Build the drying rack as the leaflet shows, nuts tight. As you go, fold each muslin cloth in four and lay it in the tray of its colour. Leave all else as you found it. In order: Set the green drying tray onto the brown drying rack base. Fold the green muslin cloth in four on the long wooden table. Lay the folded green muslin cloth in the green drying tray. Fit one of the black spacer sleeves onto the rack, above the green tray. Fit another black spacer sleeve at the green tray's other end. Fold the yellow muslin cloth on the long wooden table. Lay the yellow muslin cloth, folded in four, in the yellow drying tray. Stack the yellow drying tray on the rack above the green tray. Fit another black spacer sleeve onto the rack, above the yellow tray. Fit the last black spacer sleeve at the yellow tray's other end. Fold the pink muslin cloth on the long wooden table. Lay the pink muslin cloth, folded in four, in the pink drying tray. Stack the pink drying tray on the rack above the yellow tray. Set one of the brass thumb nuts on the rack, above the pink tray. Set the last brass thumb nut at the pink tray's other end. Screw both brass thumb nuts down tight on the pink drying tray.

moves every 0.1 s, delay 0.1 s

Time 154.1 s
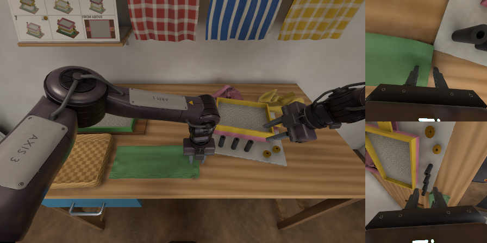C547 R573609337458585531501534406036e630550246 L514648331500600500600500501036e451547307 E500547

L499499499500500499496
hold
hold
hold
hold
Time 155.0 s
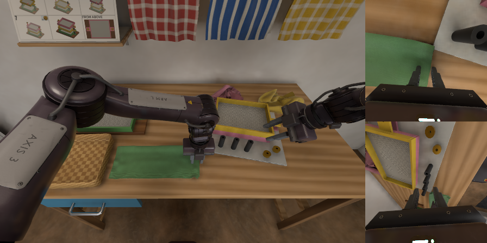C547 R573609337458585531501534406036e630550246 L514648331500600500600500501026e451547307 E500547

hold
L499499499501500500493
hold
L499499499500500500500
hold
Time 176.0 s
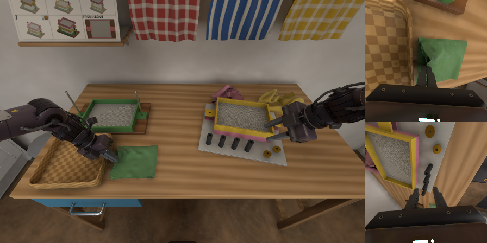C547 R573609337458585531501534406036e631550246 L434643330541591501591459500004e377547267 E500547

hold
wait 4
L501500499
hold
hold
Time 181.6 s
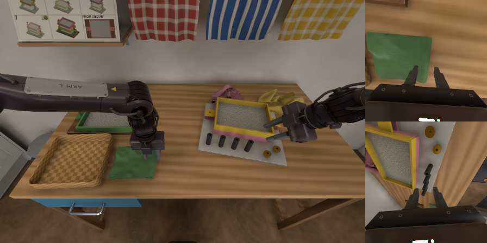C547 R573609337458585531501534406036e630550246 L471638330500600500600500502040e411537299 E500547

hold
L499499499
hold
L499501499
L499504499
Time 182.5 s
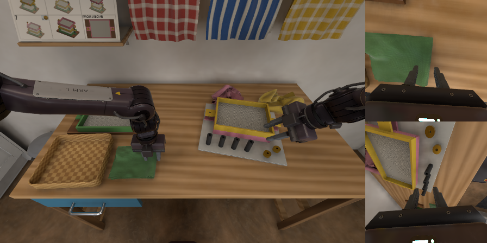C547 R573609337458585531501534406036e630550246 L470642330498600499600502501040e412539300 E500547

L498512499501500501500
L499508499
L499505499
L499503499
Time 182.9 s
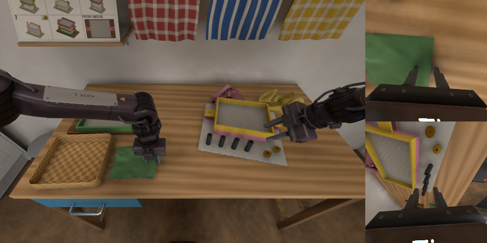C547 R573609337458585531501534406036e630550246 L470647330497600500600503501040e414541301 E500547

L499502499
L499501499
L499501499
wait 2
L499501499500500500494
hold
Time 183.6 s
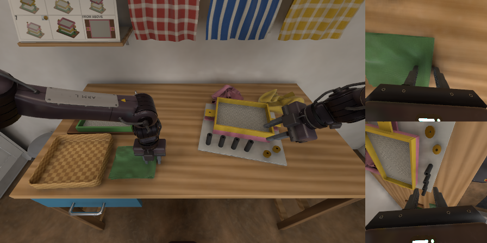C547 R573609337458585531501534406036e630550246 L470648330497600500600503501039e414542302 E500547

hold
hold
L500501499500500499493
hold
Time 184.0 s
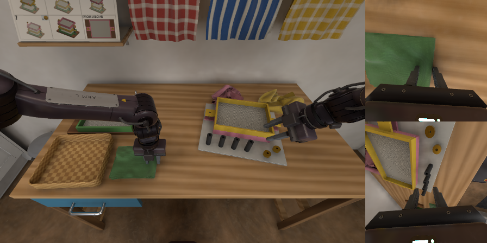C547 R573609337458585531501534406036e630550246 L470648330496600500600504501034e415542302 E500547

hold
hold
L499501499500500500492
hold
hold
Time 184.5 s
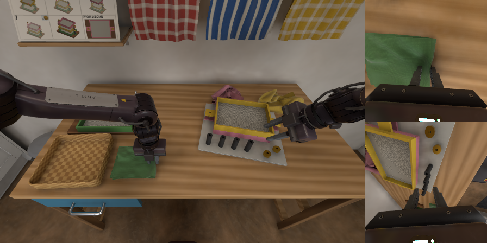C547 R573609337458585531501534406036e630550246 L470648330496600500600504501020e415542302 E500547

L499501499500500500492
hold
hold
L498501498500500499493
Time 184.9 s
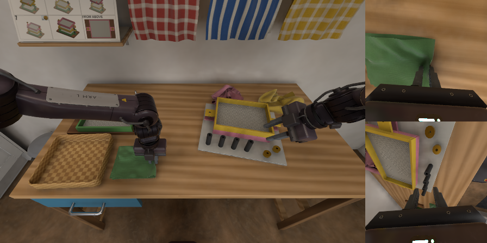C547 R573609337458585531501534406036e630550246 L470648331496600500600504501014e415542302 E500547

L498501498500500499493
hold
hold
hold
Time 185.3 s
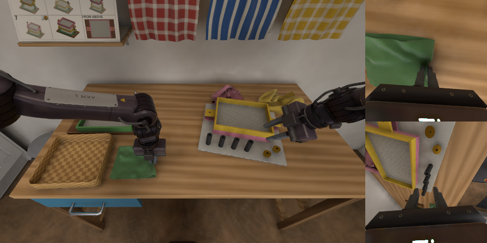C547 R573609337458585531501534406036e630550246 L470648330497600501600503501007e414542301 E500547

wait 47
L498499499
L497496499
L497492499
L497489499500500499495
L497486499
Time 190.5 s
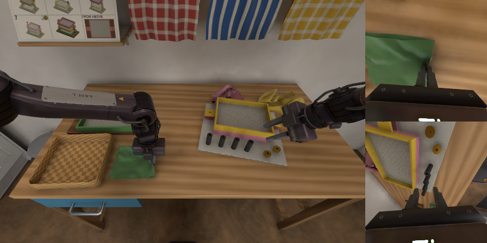C547 R573609337458585531501534406036e630550246 L470647330497600500600503501004e413541301 E500547

L496485498500500498500
L496486499
L497488499
L498490499500500499500
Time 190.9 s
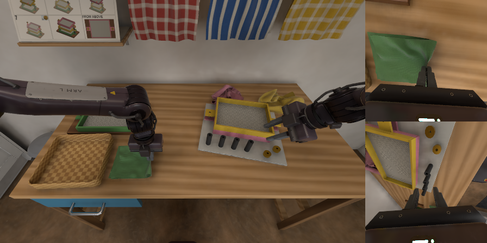C547 R573608337458585531501534406036e630550246 L468640330499600500600501501002e410538299 E500547

L498492499
Le501496500
hold
hold
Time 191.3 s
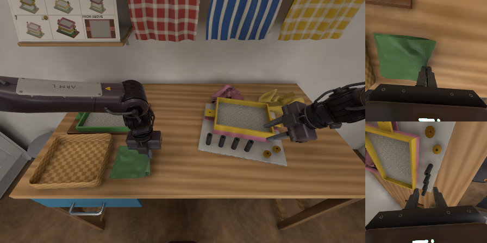C547 R573609337458585531501534406036e630550246 L468637330500600500600500501002e409537298 E500547

hold
hold
L496495499
L493491499
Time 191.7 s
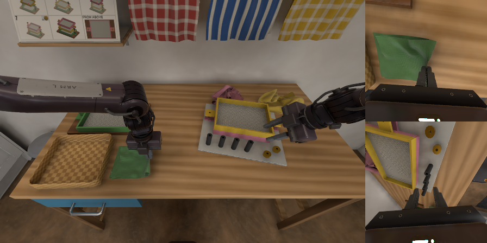C547 R573609337458585531501534406036e630550246 L468637330500600500600500501002e409537298 E500547

L490487499
L488484499
L486480500
L484479500
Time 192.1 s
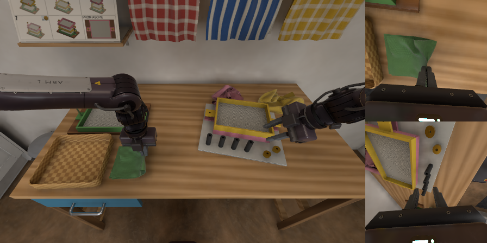C547 R573609337458585531501534406036e630550246 L464632330500600500600500501002e405534295 E500547

L484478499
L484478499
L485479501501500500500
L485479503502500500500e493489489
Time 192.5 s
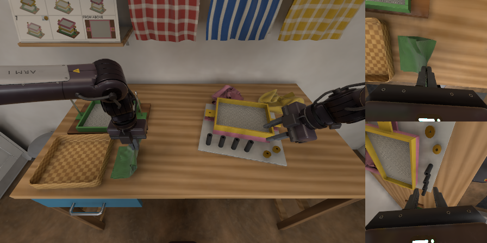C547 R573609337458585531501534406036e630550246 L458623331500600500600500501002e400530290 E500547

L486478505504500500500e495484488
L486478505505500500500e494483486
L486478506505500500500e494487487
L485478506505500500500
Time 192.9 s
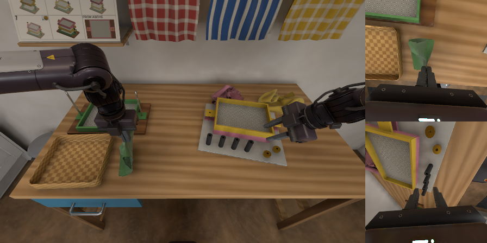C547 R573609337458585531501534406036e630550246 L451612333500600507600500501002e396524284 E500547

L486479507505500501500
L487479509505500500500
L489479512504500500500
L491480514503500500500
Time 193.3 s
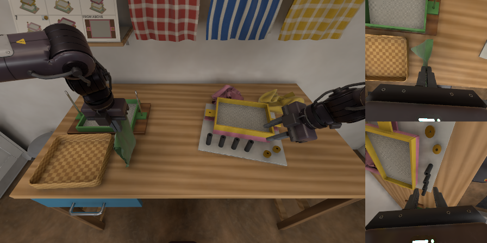C547 R573609337458585531501534406036e630550246 L445603337500599514600500501002e392521278 E500547

L493481516503500500500
L493482516503500500500e507488499
L493482515503500501500e509484498
L494484513503500500500e508488499
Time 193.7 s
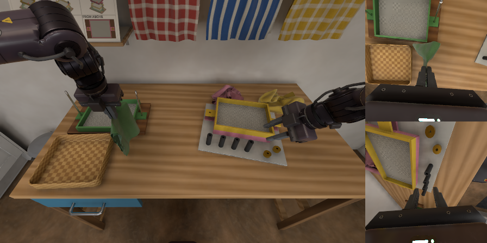C547 R573609337458585531501534406036e630550246 L442595344500598518600500501002e393518276 E500547

L495487510502500500500
L495491507
L497495503501500500500
hold
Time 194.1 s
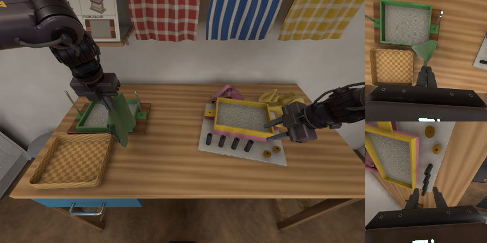C547 R573609337458585531501534406036e630550246 L440590349500598520600500501002e395514276 E500547

hold
hold
hold
hold
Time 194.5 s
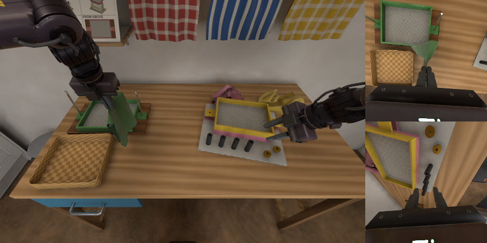C547 R573609337458585531501534406036e630550246 L440589349500598521600500501002e395514276 E500547

hold
hold
hold
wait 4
B501501500
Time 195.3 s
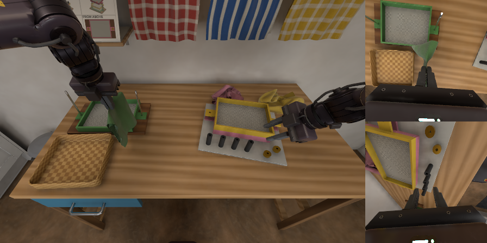C547 R573609337458585531501534406036e630550246 L440590349500598521600500501002e395514276 E500547

B504508500
B510520500
B516532500
B521542500
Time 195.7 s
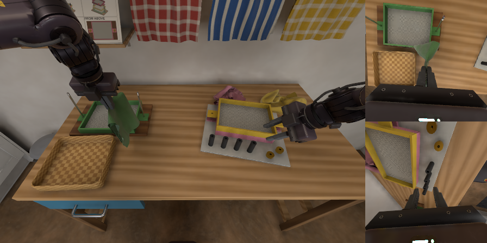C547 R572609337457585531500534406036e630550247 L439589349499598521600501501002e395514276 E500547

B525550501
B527554500
B527554500
L502498498 B526551500
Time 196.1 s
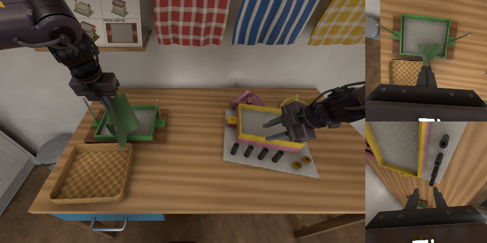C547 R573609337458585531501534406036e634550245 L440590349500598521600500501002e398514274 E500547

B523546500
B519538500
B514528501
B509517501
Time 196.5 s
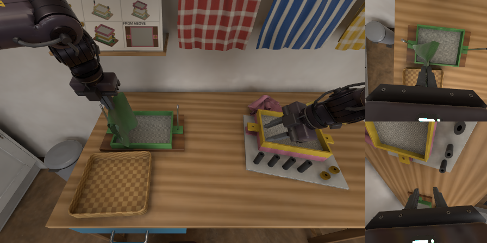C547 R574608336458585531501534406036e633550244 L441590349500598521600499501002e398514274 E500547

hold
hold
hold
hold
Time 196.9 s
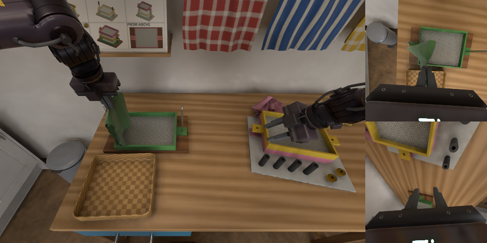C547 R573609336458585531500534406036e630550246 L441589349500598521600500501002e395514276 E500547

hold
hold
hold
hold
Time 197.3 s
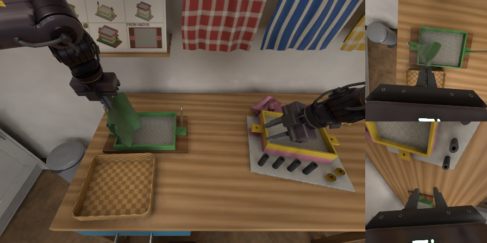C547 R573609337458585531501534406036e631550246 L440590349500598521600500501002e396514276 E500547

hold
hold
hold
hold
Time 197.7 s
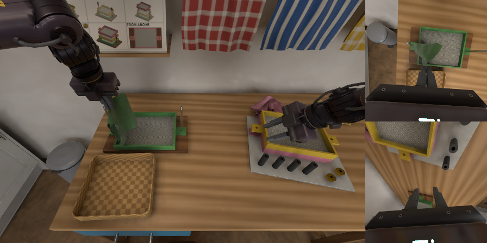C547 R573609337458585531501534406036e630550246 L440589349500598521600500501002e395514276 E500547

hold
hold
hold
hold
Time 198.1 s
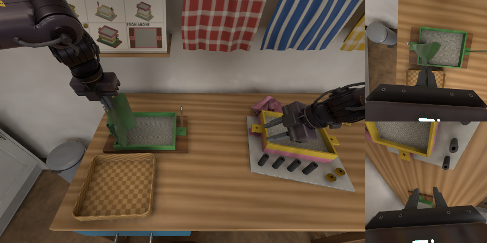C547 R573609337458585531501534406036e630550246 L440590349500598521600500501002e395514276 E500547

hold
hold
hold
hold
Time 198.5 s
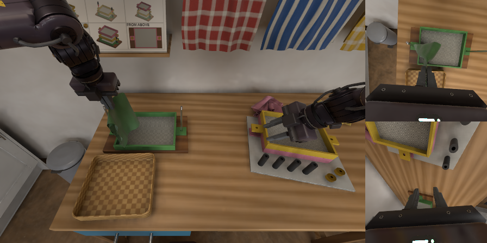C547 R573609337458585531501534406036e630550246 L440590349500598521600500501002e395514276 E500547

hold
hold
hold
hold
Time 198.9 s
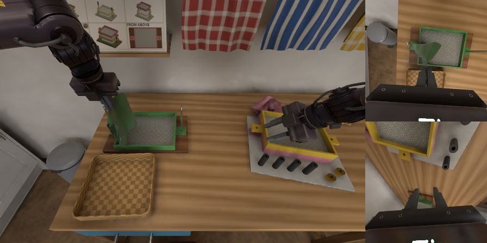C547 R573609337458585531501534406036e630550246 L440590349500598521600500501002e395514276 E500547

hold
hold
hold
hold
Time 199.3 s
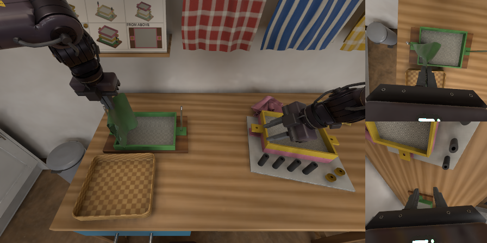C547 R573609337458585531501534406036e630550246 L440590349500598521600500501002e395514276 E500547

hold
L499500503499500500500
L498501507498500500500
L496501511498500500500
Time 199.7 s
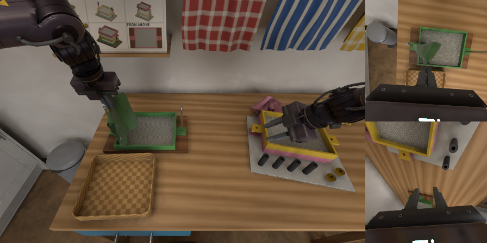C547 R573609337458585531501534406036e630550246 L440590350500598520600500501002e396514276 E500547

L496502514497500500500
L496502517496500500500
L495502518496500500500
L495502518496500500500
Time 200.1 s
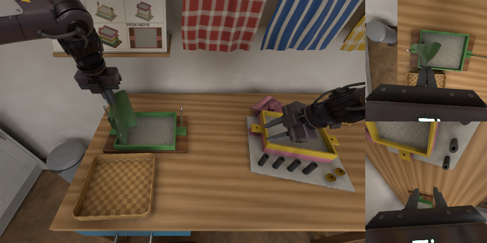C547 R573609337458585531501534406036e630550246 L439591357500599514600500501002e401514282 E500547

L495503517496500500500
L496508513497500500500
L497514507498500500500
L497518502498500500500
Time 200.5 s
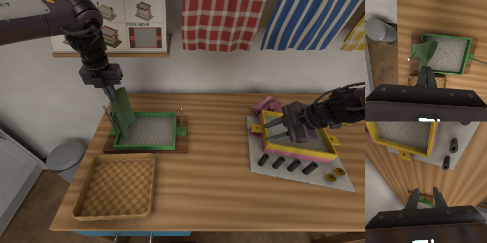C547 R573609337458585531501534406036e630550246 L437594364500600508600500501002e409515288 E500547

L498519500498500500500
L502519500498500500500
L507518500498500500500
L512517499498500500500
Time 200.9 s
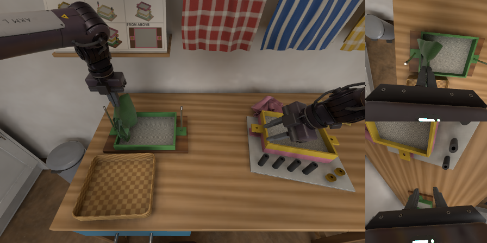C547 R573609337458585531501534406036e631550246 L438602365500600505600500501002e411519292 E500547

L514515499498500500500
L515514500498500500500
L515515499498500499500
L514515499
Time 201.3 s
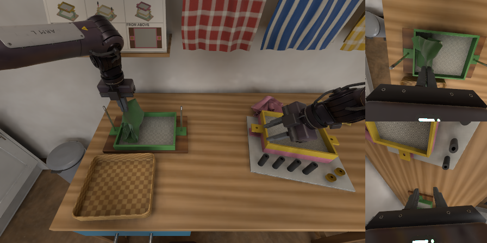C547 R573609337458585531501534406036e630550246 L444609365500600501600500501002e415523296 E500547

L514515499499500500500
L514515499
L514514499
L513514498
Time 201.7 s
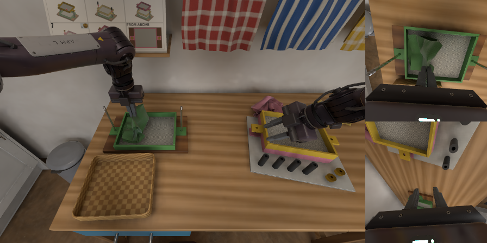C547 R573609337458585531501534406036e630550246 L451616365500600500600500501002e419527299 E500547

L512512498
L509510498
L506507499
hold
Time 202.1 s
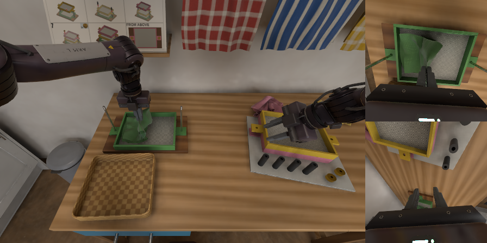C547 R573609337458585531501534406036e630550246 L455621365500600500600500501002e422530301 E500547

hold
L499499499
hold
hold
L497497498e504496500
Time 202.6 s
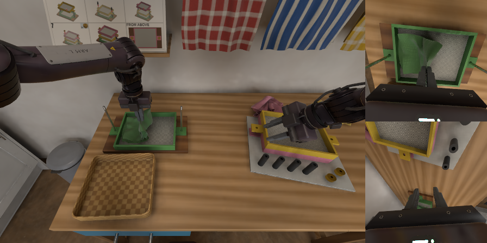C547 R573609337458585531501534406036e630550246 L456622366500600500600500501002e422530301 E500547

L496493498e503495499
L494489499
L493486499
L492484499
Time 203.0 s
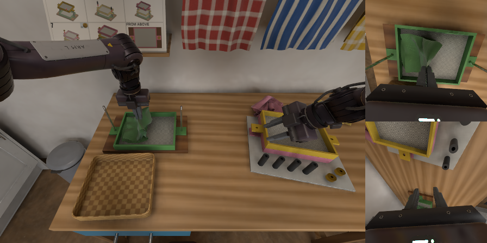C547 R573608337458585531501534406036e630550246 L455619365500600500600500501002e422528300 E500547

L492483498
L492483498
L492483498
L492484499
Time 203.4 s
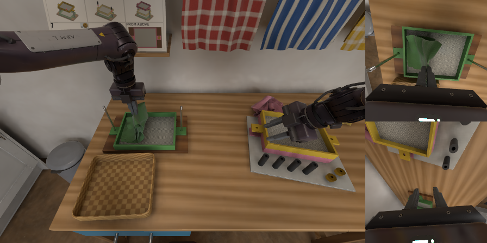C547 R573608337458585531501534406036e630550246 L452611365500600500600500501002e420524299 E500547

L493486499
L494488499
L496491499
hold
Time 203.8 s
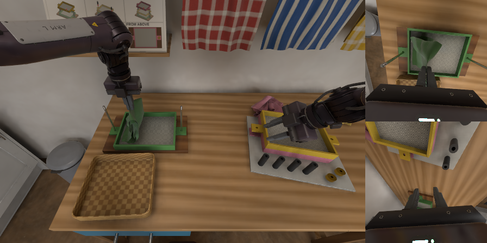C547 R573608337458585531501534406036e630550246 L449606365500600500600500501002e420521297 E500547

hold
hold
hold
L498499498
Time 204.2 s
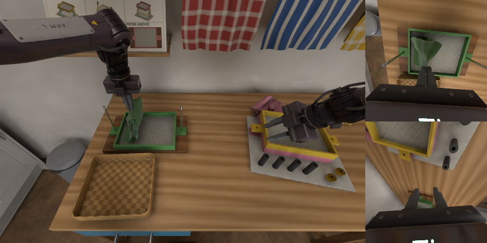C547 R573608337458585531501534406036e630550246 L449605365500600500600500501002e420521297 E500547

hold
L498500498
L499500498
hold
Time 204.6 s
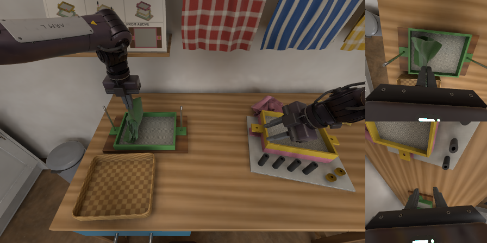C547 R573608337458585531501534406036e630550246 L449605365500600500600500501002e420521297 E500547

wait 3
L502501499
L505503499500500499500
L508506498500500498500
L511507498500500497500
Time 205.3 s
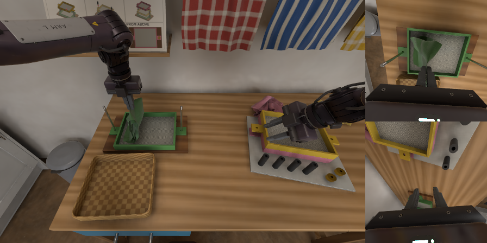C547 R573608337458585531501534406036e630550246 L450606365500600500600500501002e420521297 E500547

L513508499500500497500
L513509499500500497500
L513510498501500497500
L513511498501500496500
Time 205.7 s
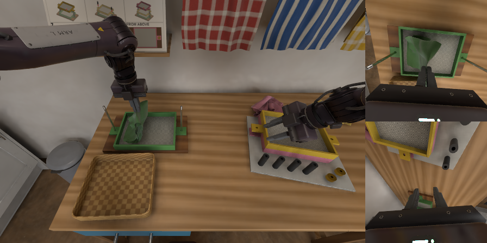C547 R573608337458585531501534406036e630550246 L456610365504600500600496501002e421524299 E500547

L512511499500500496500
L512512499500500497500
L512512499500500497500
L512512498500500496500
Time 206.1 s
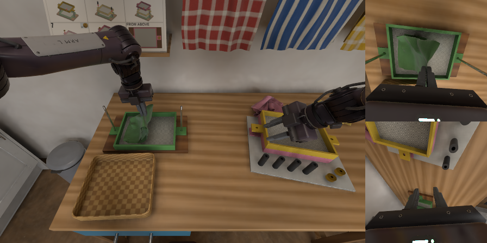C547 R573608337458585531501534406036e630550246 L461614365509600500600491501002e421528300 E500547

L512512498500500496500
L511512499500500497500
L511512499501500497500
L510513499501500497500
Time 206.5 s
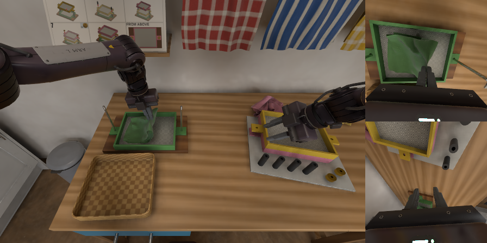C547 R573608337458585531501534406036e630550246 L467621365514599500599486501002e421532301 E500547

L510513499500500497500
L510513499500500497500
L510513498500500497500
L510513498500500497500
